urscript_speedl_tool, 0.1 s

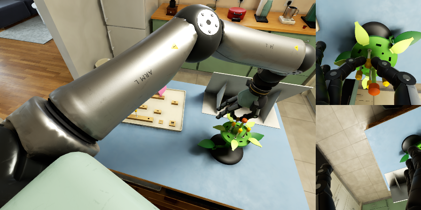R 538 235 54, 0 100 0, -83 0 55, 126, tips 0 -75 145, 23 74 147, 0 74 147, -23 74 147. L 326 503 386, -5 100 1, 95 5 -31, 6, tips 0 13 145, 23 -78 145, 0 -11 146, -23 -78 145. Base. Head 34 48. Camera 716, 0 74 67, 100 0 0

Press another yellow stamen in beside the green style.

speedl(in_tool([0.000, 0.000, 0.000, 0.00, 0.00, 0.00]), a=5) # right
rq_move(0) # right
set_thumb([0.000, 0.000, 0.000]) # right
set_index([0.000, 0.000, 0.000]) # right
set_middle([0.000, 0.000, 0.000]) # right
set_ring([0.000, 0.000, 0.000]) # right
speedl(in_tool([0.001, -0.002, -0.025, 0.00, 0.00, 0.00]), a=5) # left
rq_move(255) # left
set_thumb([0.000, 0.015, 0.004]) # left
set_index([0.000, -0.030, -0.020]) # left
set_middle([0.000, -0.011, 0.001]) # left
set_ring([0.000, -0.030, -0.020]) # left
set_base([0.000, 0.000, 0.00])
set_head([0.00, 0.00])
